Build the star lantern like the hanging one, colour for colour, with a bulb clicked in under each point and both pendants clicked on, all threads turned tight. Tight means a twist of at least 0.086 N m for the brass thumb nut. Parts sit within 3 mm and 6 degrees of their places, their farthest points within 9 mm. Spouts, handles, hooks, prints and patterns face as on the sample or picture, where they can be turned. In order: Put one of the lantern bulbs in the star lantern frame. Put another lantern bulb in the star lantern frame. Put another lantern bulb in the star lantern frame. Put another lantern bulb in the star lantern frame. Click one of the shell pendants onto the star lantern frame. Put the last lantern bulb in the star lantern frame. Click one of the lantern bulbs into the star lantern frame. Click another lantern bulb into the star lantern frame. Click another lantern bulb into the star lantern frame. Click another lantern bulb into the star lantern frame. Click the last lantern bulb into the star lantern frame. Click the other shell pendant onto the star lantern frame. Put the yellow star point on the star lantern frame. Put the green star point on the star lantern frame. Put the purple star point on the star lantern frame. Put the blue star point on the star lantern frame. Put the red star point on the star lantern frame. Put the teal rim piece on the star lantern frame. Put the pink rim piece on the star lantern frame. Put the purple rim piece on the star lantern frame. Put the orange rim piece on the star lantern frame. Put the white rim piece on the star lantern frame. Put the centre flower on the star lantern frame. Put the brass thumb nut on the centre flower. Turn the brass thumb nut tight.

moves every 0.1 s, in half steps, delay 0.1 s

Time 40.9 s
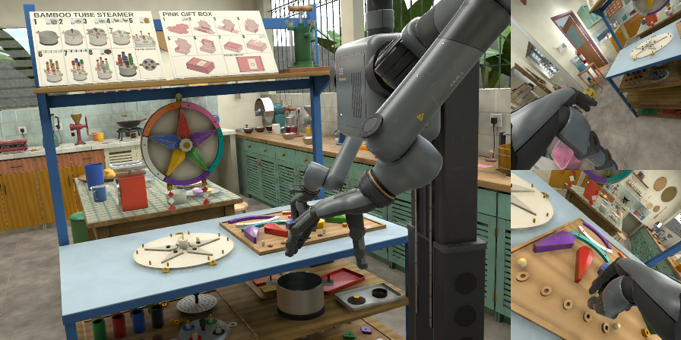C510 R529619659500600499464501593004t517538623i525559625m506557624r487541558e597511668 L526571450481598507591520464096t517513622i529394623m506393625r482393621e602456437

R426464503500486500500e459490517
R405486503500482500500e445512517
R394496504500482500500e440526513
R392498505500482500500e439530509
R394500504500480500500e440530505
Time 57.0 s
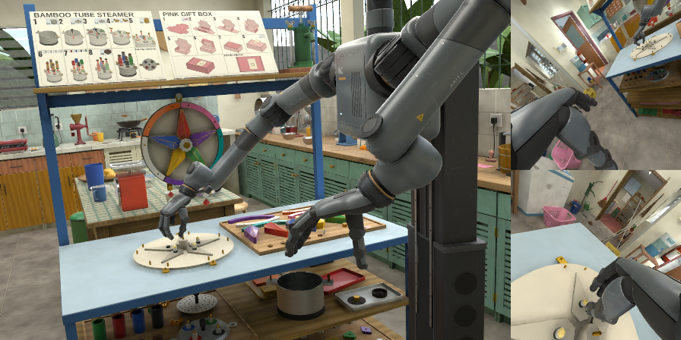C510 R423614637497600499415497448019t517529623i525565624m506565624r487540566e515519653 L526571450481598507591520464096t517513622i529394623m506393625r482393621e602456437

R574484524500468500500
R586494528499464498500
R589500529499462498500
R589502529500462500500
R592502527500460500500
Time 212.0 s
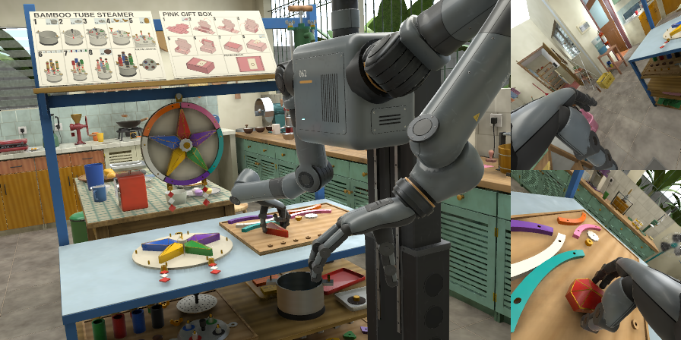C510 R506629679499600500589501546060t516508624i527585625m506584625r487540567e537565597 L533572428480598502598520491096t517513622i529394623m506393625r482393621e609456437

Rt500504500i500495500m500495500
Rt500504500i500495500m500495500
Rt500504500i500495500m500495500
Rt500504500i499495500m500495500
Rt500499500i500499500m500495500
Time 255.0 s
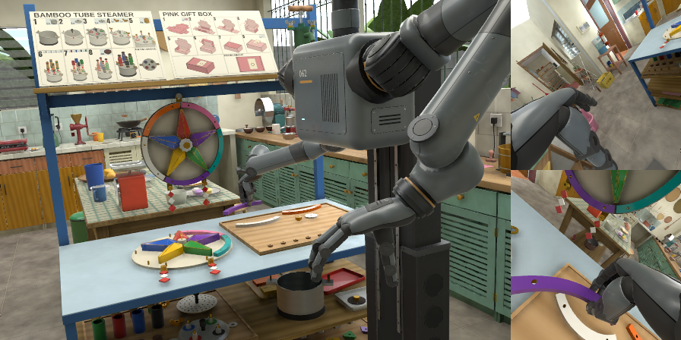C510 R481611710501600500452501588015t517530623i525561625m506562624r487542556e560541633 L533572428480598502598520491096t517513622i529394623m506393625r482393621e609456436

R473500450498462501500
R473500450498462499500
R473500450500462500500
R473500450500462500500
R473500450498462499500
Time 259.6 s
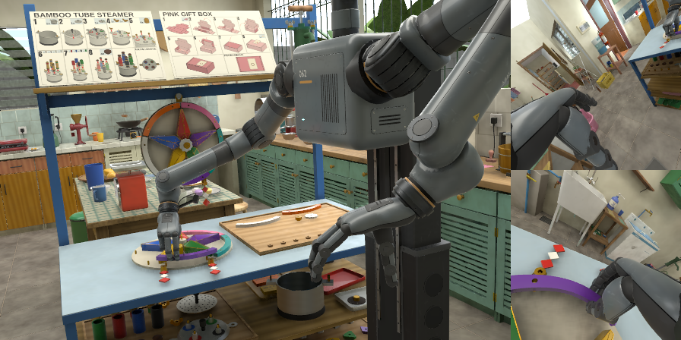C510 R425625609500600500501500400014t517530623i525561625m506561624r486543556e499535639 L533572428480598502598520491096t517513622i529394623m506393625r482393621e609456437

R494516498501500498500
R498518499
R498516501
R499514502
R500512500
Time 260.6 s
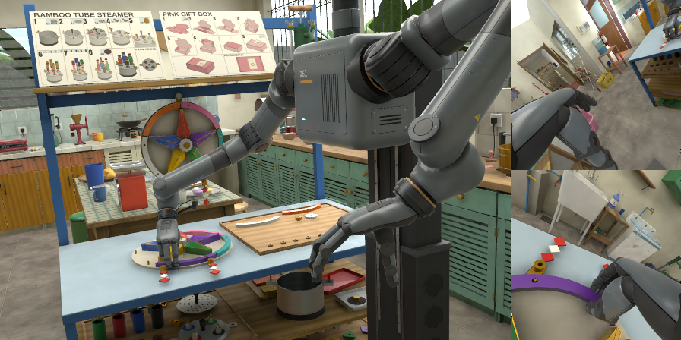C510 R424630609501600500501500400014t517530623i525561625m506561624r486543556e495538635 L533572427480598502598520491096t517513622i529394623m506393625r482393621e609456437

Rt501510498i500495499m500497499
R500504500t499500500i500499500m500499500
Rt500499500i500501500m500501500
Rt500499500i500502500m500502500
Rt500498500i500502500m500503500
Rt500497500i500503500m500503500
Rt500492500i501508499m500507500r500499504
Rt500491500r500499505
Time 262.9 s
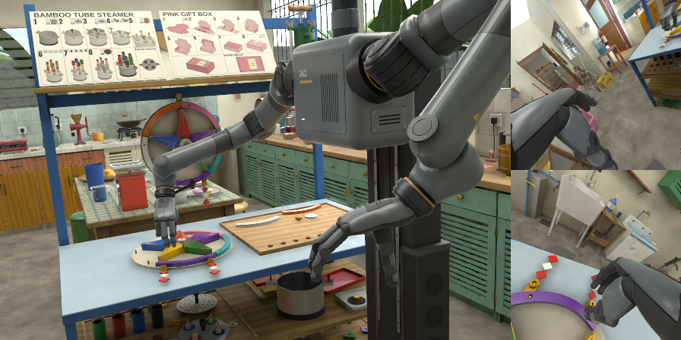C510 R424612609501600500501500400032t517522624i526571624m506570624r487541567e499529644 L532571428480598502598520491096t517513622i529394623m506393625r482393621e609456436

hold
hold
B496500500
B483500500
B467500499
B456500499
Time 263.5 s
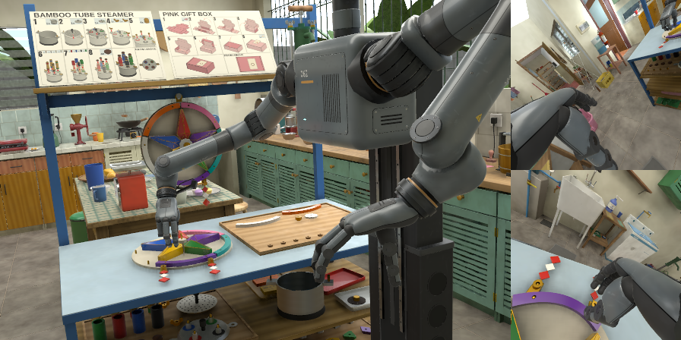C510 R427613610502600501501501400032t517522624i526571624m506570624r487541567e502529645 L535572429481598502598519491096t517513622i529394623m506393625r482393621e612456438

B453500499
B458500499
B471500499
hold
hold
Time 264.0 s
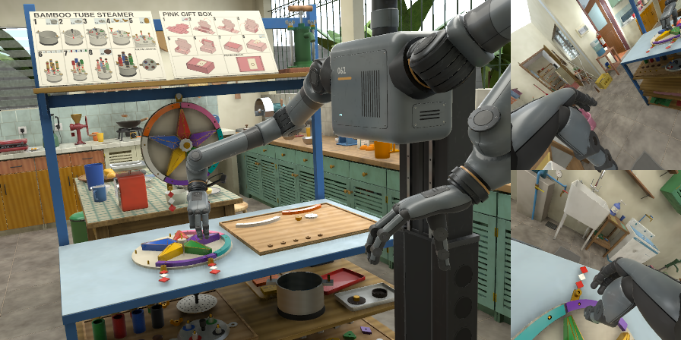C510 R449611620501600500501500400032t517522624i526571624m506570624r487541567e522529654 L558571439479598502597521491096t517513622i529394623m506393625r482393621e632456446

hold
hold
hold
hold
hold
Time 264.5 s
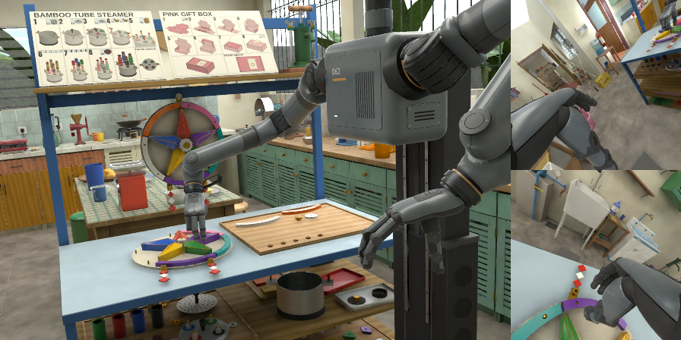C510 R446612619502600500501500400032t517522624i526571624m506570624r487541567e522529654 L555571437480598502598520491096t517513622i529394623m506393625r482393621e631456446

hold
hold
hold
R507498506500504500500
R516494517500510500500
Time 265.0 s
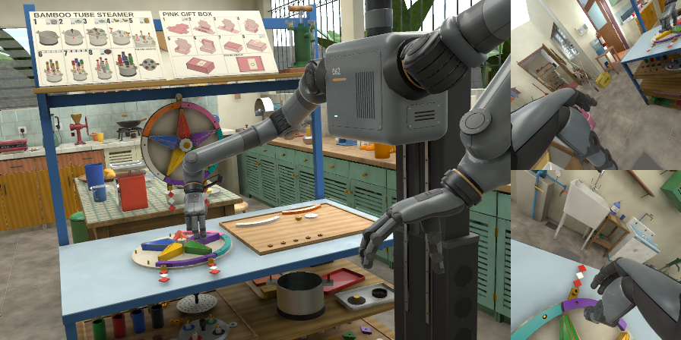C510 R446612619502600500501500400032t517522624i526571624m506570624r487541567e522529654 L554572437480598502598520491096t517513622i529394623m506393625r482393621e632456446

R524496530500518500500
R532500541500526500500
R537500551500532500500
R543500559500536500500
R546500562500538500500
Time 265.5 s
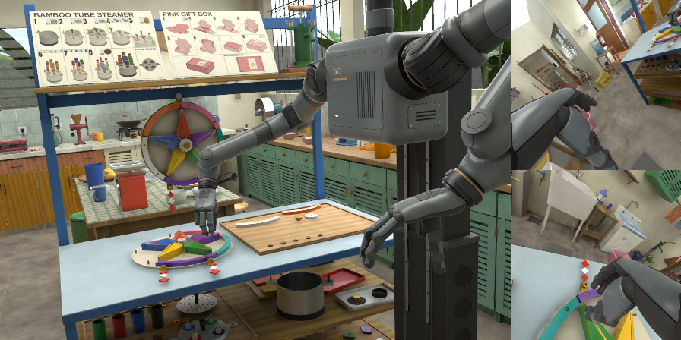C510 R454612630502600500478500402032t517522624i526571624m506570624r487541567e533525660 L555572437480598502598520491096t517513622i529394623m506393625r482393621e632456446

R549500560500538500500
R547500560500538500500
R547500560500538500500e562472514
R547500560500538500500
R546500562502538501500
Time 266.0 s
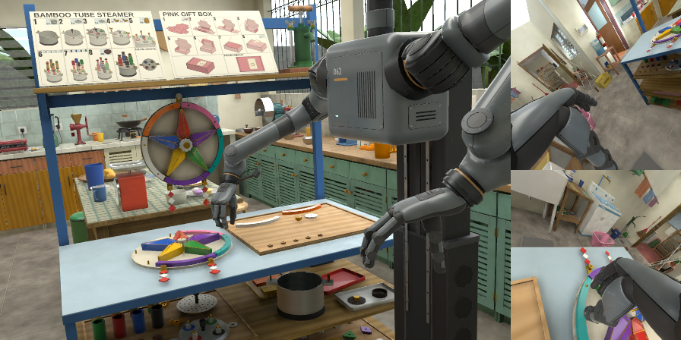C510 R467612647501600499445500417032t517522624i526571624m506570624r487541567e551518665 L555572437480598502598520491096t517513622i529394623m506393625r482393621e632456446

R546502562502538501500
R547502560500538500500
R545500559500536500500
R545500559500536500500e545478497
R546500562500538500500
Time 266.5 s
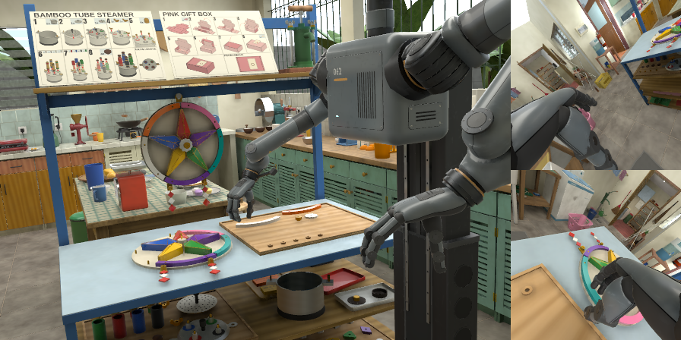C510 R480612664501600499419500441032t517522624i526571624m506570624r487541567e567513665 L555571437480598502598520491096t517513622i529394623m506393625r482393621e632456446

R546502562502538501500
R547502560502538501500e551496484
R547500560500538500500e556514475
R546500562500538500500e555524469
R546500562501538498500e550530465
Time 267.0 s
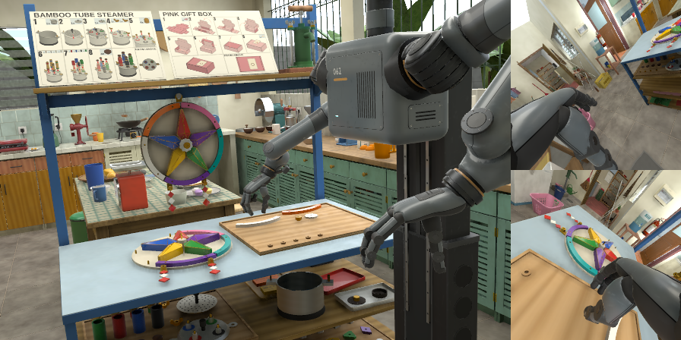C510 R492612680500600499403500474032t517522624i526571624m506570624r487541567e580511662 L555572437480598502598520491096t517513622i529394623m506393625r482393621e632456446

R547500560502538499500e547532462
R545500559502538501500e541536460
R544500561502538501500e533540460
R546500562500538500500e525544457
R546500562500538500500e518546455
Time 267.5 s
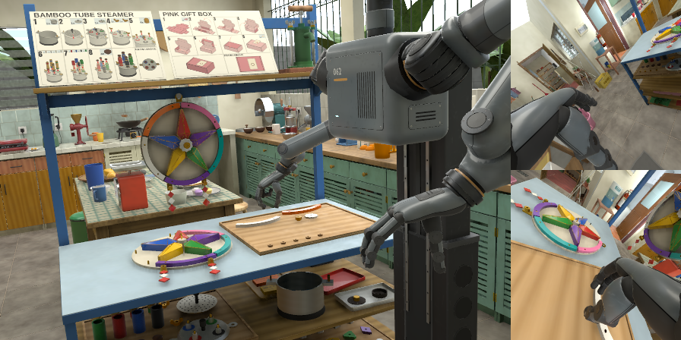C510 R505612697500600499401500510032t517522624i526571624m506570624r487541567e592521652 L555572437480598502598520491096t517513622i529394623m506393625r482393621e632456446

R545502559502538501500e511548457
R545502559502538499500e502550459
R546500562501538498500e494548465
R546500562500538500500e492532477
R546500562502538501500e493516489
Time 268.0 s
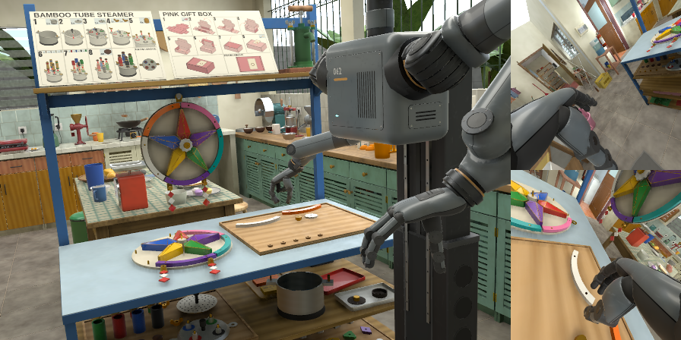C510 R518612714500600499411500545032t517522624i526571624m506570624r487541567e594533641 L555572437480598502598520491096t517513622i529394623m506393625r482393621e632456446

R544500561502538499500e490510497
R547500560501538498500e489510501
R545500559501538498500
R544498561502538499500
R544498561502536501500
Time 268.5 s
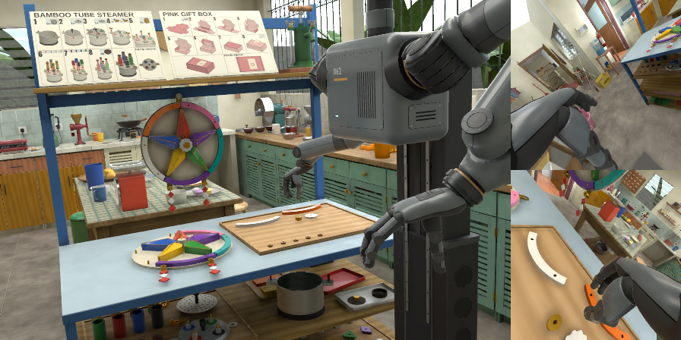C510 R531612730500600499433501574032t517522624i526571624m506570624r487541567e591537640 L555572437480598502598520491096t517513622i529394623m506393625r482393621e632456446

R543504559502536501500
R537518551502530499500
R528536538501524498500
R516552524501514498500
R507562511502506499500
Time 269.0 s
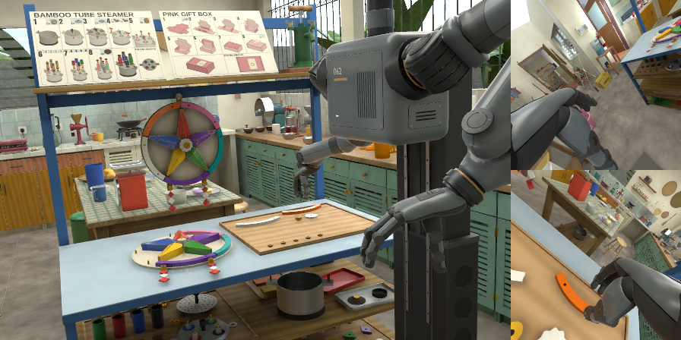C510 R541617744500600499456501590032t517522624i526571624m506570624r487541567e583539643 L555571437480598502598520491096t517513622i529394623m506393625r482393621e632456446

R501550504502502501500
R500530500
R498512499
R501504498
hold
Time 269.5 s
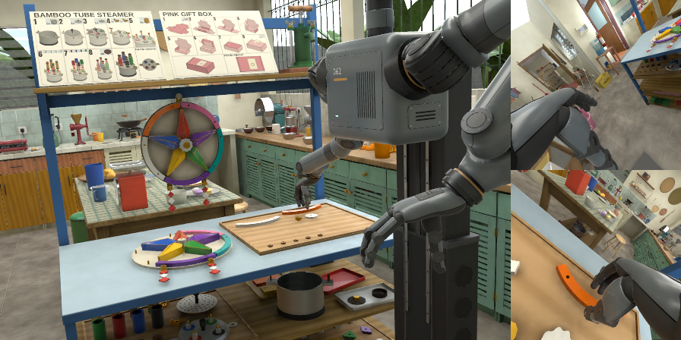C510 R541627744500600500457500590032t517522624i526571624m506570624r487541567e575542645 L555571437480598502598520491096t517513622i529394623m506393625r482393621e632456446

hold
R500510500
R502520501501500498500
R500522500
R499518502
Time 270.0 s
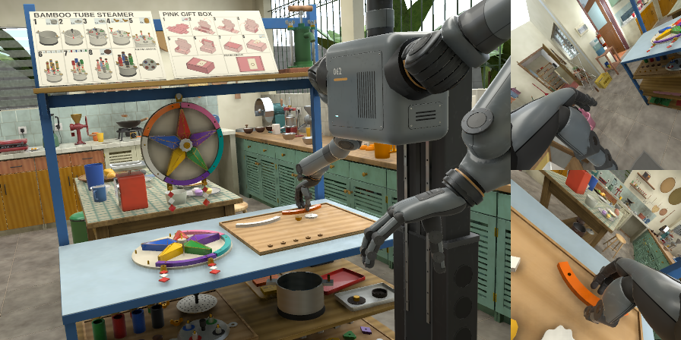C510 R541629744500600500457500590032t517522624i526571624m506570624r487541567e574542645 L555571437480598502598520491096t517513622i529394623m506393625r482393621e632456446

R499510502
hold
hold
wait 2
Rt500504500i500498501m500498501
Rt500506499i500496500m500496500
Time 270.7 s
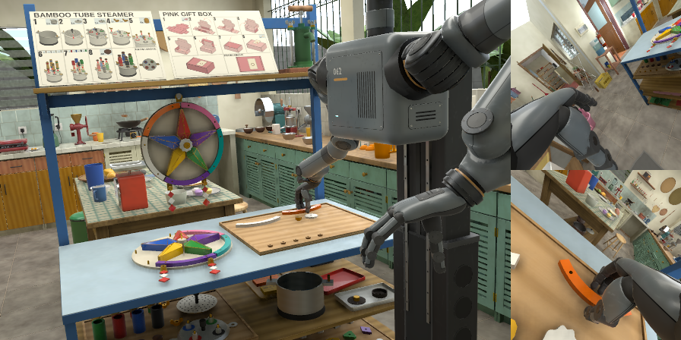C510 R541631744500600500457500590032t517522624i526571624m506570624r487541567e572543646 L555571437480598502598520491096t517513622i529394623m506393625r482393621e632456446

Rt500506500i500495500m500496500
Rt500505500i499494500m500495500
Ri500495500m500495500
Rt500504500i500495500m500495500
Rt500505500i499494500m500495500
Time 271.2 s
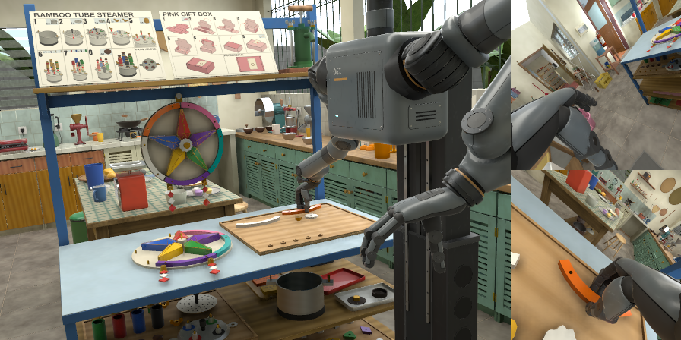C510 R541631744500600500457500590019t517529624i525564625m506564625r487541567e572543646 L555571437480598502598520491096t517513622i529394623m506393625r482393621e632456446

Rt500501500i500499500m500499500
Rt501508498i500497499m500497499r500500499
Rt502516495i500494497m500494497r500500497
Rt502521493i499490497m500491496
Ri499490497r500500497
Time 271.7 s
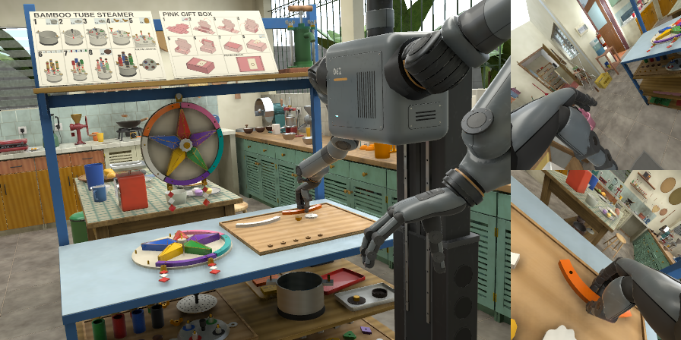C510 R541631744501600500457500590015t517531624i525563625m506562625r487541565e572543646 L555571437480598502598520491096t517513622i529394623m506393625r482393621e632456446

Ri499489497m500490496r500500497
Rr500500497
Rr500500497
hold
R500498500r500500497
R500486500
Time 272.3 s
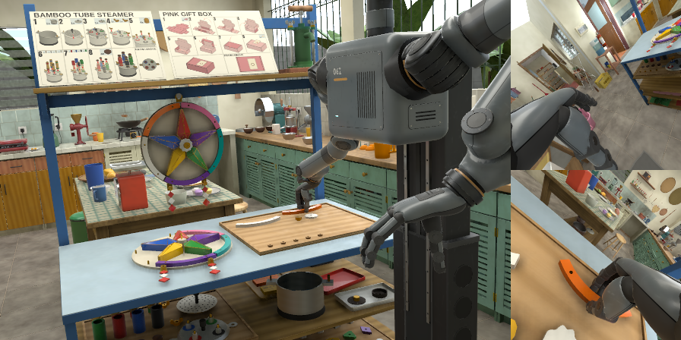C510 R541631744500600500457500590014t516531624i525562625m506562625r487541560e572543646 L555571437480598502598520491096t517513622i529394623m506393625r482393621e632456446

R500470500
R500446500r500501498
R499426498500502500500
R497426491500510500500
R492438485500518500500r500502499
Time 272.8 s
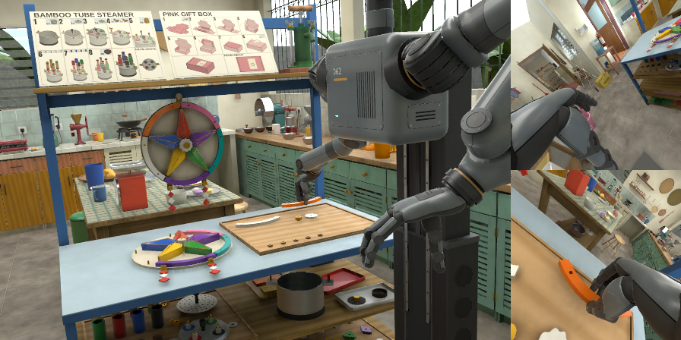C510 R541620744501600500458500591014t516531624i525562625m506562625r487541557e580541644 L555571438480598502598520491096t517513622i529394623m506393625r482393621e632456446

R486464477499526502500
R483486474500534500500
R481500471500538500500
R481500471500538500500
R482502470500536500500
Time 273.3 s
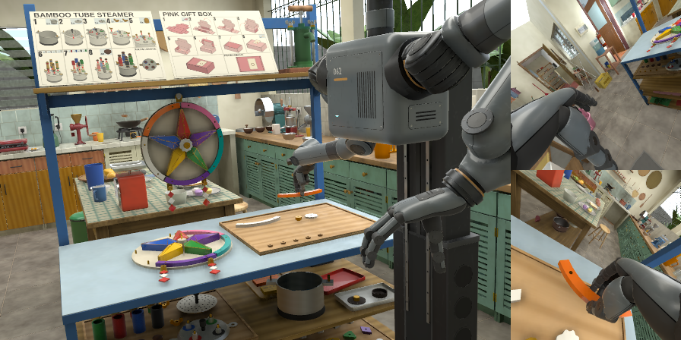C510 R538611738500600500483500599014t516531624i525562625m506562625r486543556e582547635 L555571437480598502598520491096t517513622i529394623m506393625r482393621e632456446

R482502470498536499500
R482500470498538499500
R481500471500538500500
R482502470500536500500
R482502470500536500500
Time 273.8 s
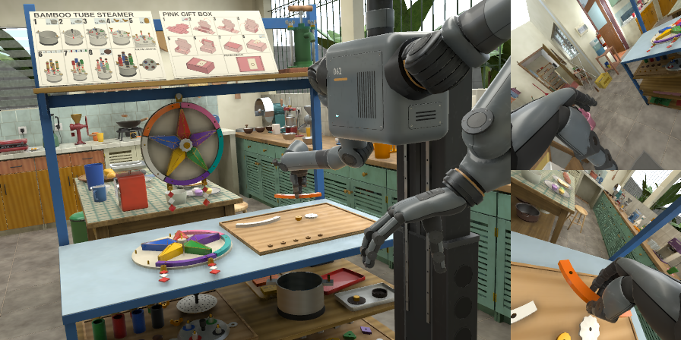C510 R533611730500600500518500598014t516531624i525562625m506562625r486543556e574554628 L555571437480598502598520491096t517513622i529394623m506393625r482393621e632456446

R483500472501538498500
R484500470501538498500
R482500470500536500500
R482502470498536499500
R481502471498536499500
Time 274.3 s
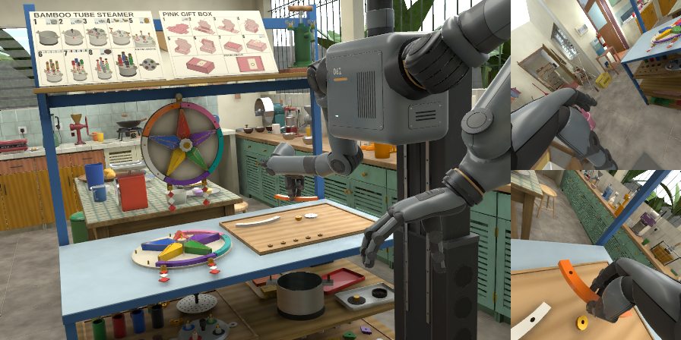C510 R528611722499600500551500586014t516531624i525562625m506562625r486543556e565559624 L555571437480598502598520491096t517513622i529394623m506393625r482393621e632456446

R481500471500536500500
R481498471500538500500
R484500470500538500500
R482500470500536500500
R482500470498536499500
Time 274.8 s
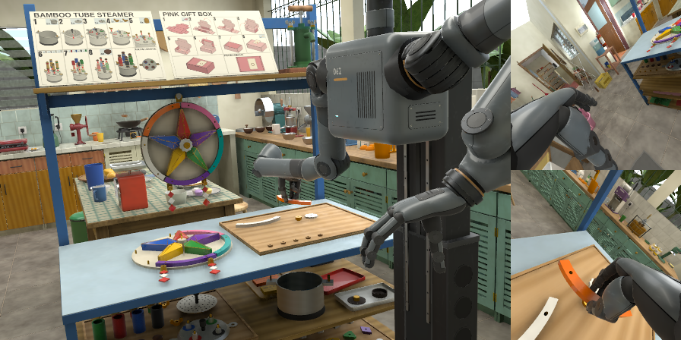C510 R524612714499600500578501563014t516531624i525562625m506562625r486543556e554562622 L555571437480598502598520491096t517513622i529394623m506393625r482393621e632456446

R483500472499538498500
R484500470501538498500
R482500470500536500500
R483502472500536500500
R485514475498532499500
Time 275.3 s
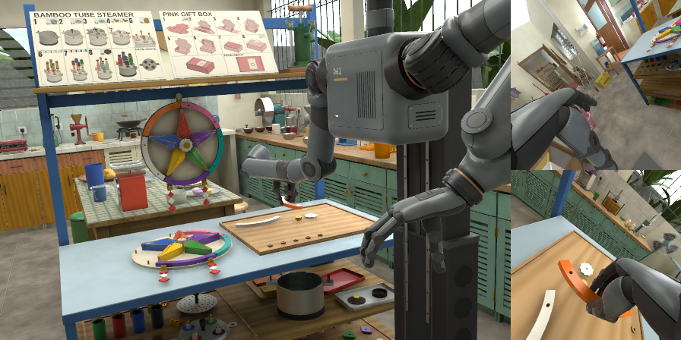C510 R519612706499600501595500532014t516531624i525562625m506562625r486543556e542562620 L555571437480598502598520491096t517513622i529394623m506393625r482393621e632456446

R486530477498528499500
R492546485500518500500
R496556493500510500500
R499546498
R500528500
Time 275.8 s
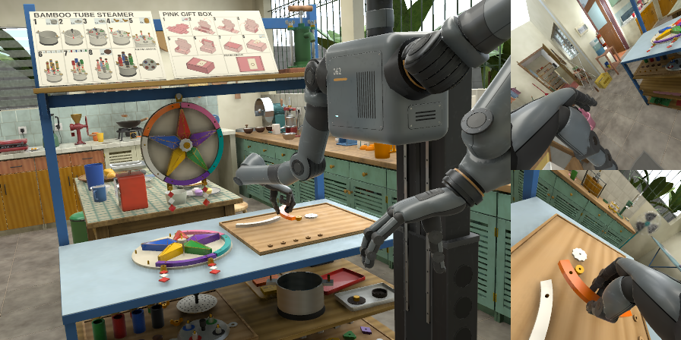C510 R516621700500600500599500511014t516531624i525562625m506562625r486543556e535561621 L555572437480598502598520491096t517513622i529394623m506393625r482393621e632456446

R500512500
hold
hold
R501508498502498501500
R501518498
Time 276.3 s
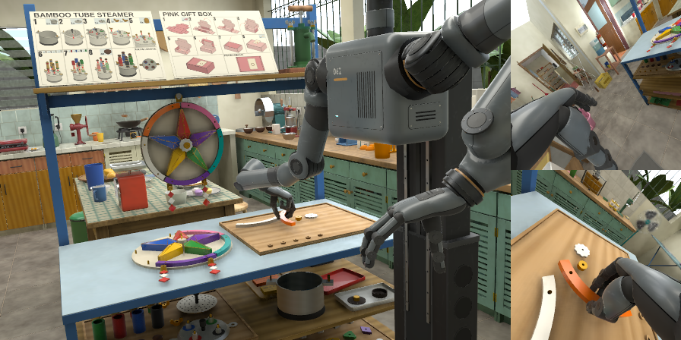C510 R516625700499600500599501510014t516531624i525562625m506562625r486543556e534560621 L555572437480598502598520491096t517513622i529394623m506393625r482393621e632456446

R502524499502498499500
R500522500
R500520500
R500514500
hold
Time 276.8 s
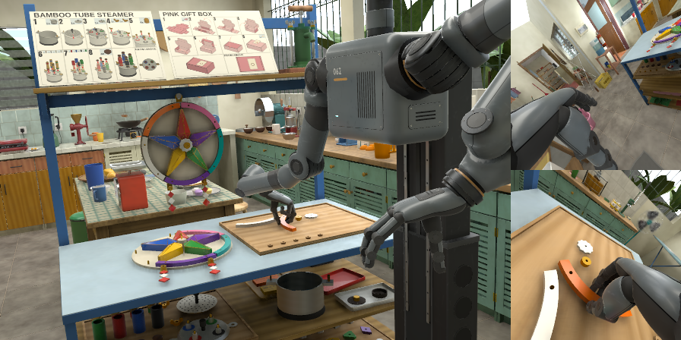C510 R516630700500600502599500512014t516531624i525562625m506562625r486543556e534560621 L555571437480598502598520491096t517513622i529394623m506393625r482393621e632456446

R500502500
hold
hold
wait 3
R501502498
hold
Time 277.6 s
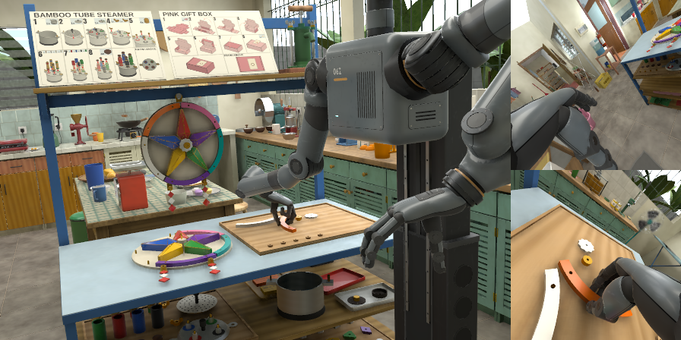C510 R516631700500600502599500512014t516531624i525562625m506562625r486543556e534560621 L555572437480598502598520491096t517513622i529394623m506393625r482393621e632456446

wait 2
Rt502515496i499492497m500492497
Rt501505499i500497499m500497499
Rt500499500i500501500m500501500
Rt500499500i500501500
Rt500498500i500502500m500502500
Rt500498500i500502500m500502500
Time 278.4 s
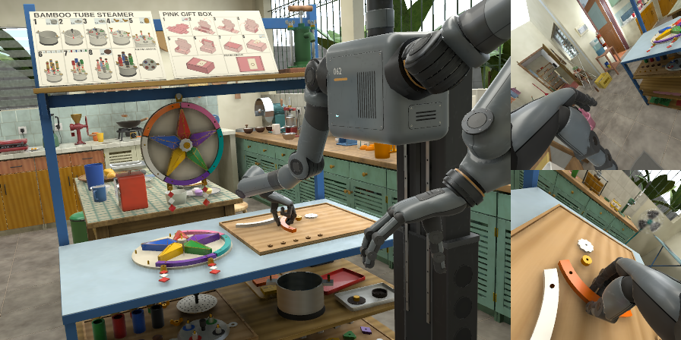C510 R516631700500600502599500512018t517529624i525564625m506563625r486543556e534560621 L555572437480598502598520491096t517513622i529394623m506393625r482393621e632456446

Rt500494500i501506500m500506500r500499502
Rt500491500i501507500m500508500r500498505
Rt500491500m500506500r500497506
Rt500492500r500498507
Rr500499505
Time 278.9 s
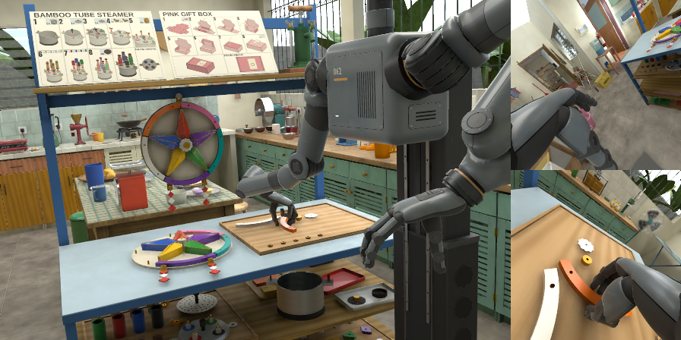C510 R516631700500600502599500512032t517522623i526571625m506571625r487541561e534560621 L555572437480598502598520491096t517513622i529394623m506393625r482393621e632456446

R499500502m500501500r500500504
hold
R500500500t500502500r500500502
R500496500t501507499i500497499m500497499r500500501
R500484500t501514497i499493498m500494498r500500497
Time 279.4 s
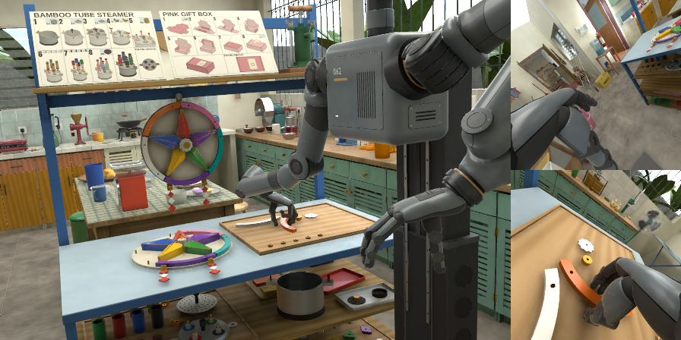C510 R516631700500600502599500512036t517519623i526572625m506572625r487540566e534560621 L555571437480598502598520491096t517513622i529394623m506393625r482393621e632456446

R500468500t502520496i499490498m500491497r500500497
R500444500500498500500t501515497m500493498r500500497
R500426500500496500500t499492502i500505501m500505502r500500502
R501428498498488499500r500500503
R500444500498478499500m500507502
